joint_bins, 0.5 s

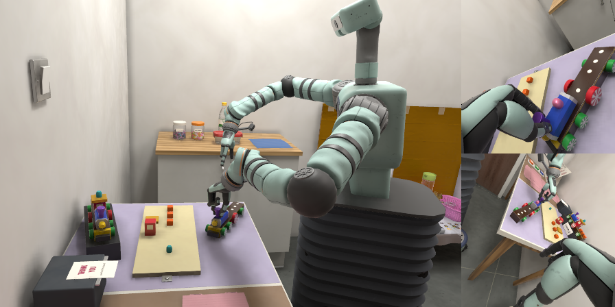R joints 83 62 -90 96 132 -47 -38, 489 -142 113, 0 -2 -100, 11 99 -2, 61, tips 13 -11 103, 13 89 104, 6 36 62. L joints 26 71 -40 130 57 -68 64, 407 236 69, 0 0 -100, -93 36 0, 2, tips 14 -29 105, 13 -50 105, 6 -37 54. Torso joints 261. Base. Camera 145 1145 517, 24 -93 -27, -96 -26 5

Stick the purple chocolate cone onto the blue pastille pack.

128 128 128 128 128 128 128 192 128 128 128 128 128 128 128 128 128 128 127 128 127 127 128 128 18 127 136 130 127 121 130 128 128 128 128 128 128 128
